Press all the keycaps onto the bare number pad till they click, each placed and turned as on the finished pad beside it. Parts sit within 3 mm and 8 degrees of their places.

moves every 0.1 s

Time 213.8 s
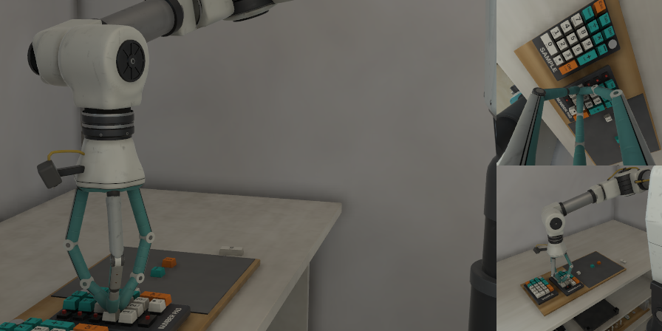C511 R458590474500600499470501595001t500496697i501504697m490508698e494493552

R501495502
R501489512t500509498i491491496m516489495
R502489529t500499500i501497499m506496498
R503491549t500488501i511503501m494504500
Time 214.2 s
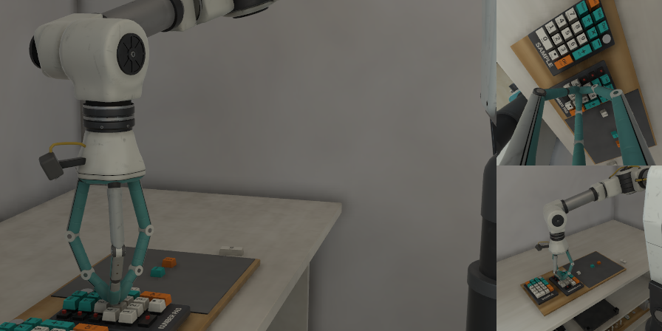C511 R458587480500600500470500595000t500495698i503504698m493503698e495491555

R506496567t500485501i514506501m490507501
R505504571500499500500i512506502
R505514564
R504518546
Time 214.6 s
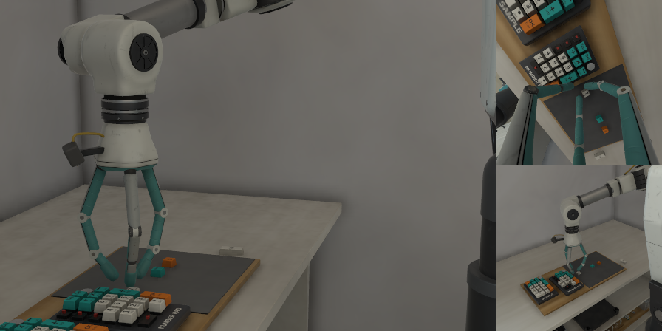C511 R459589501500600499469501595025t500481699i516510699m484509699e505490571

R503514526
hold
hold
hold
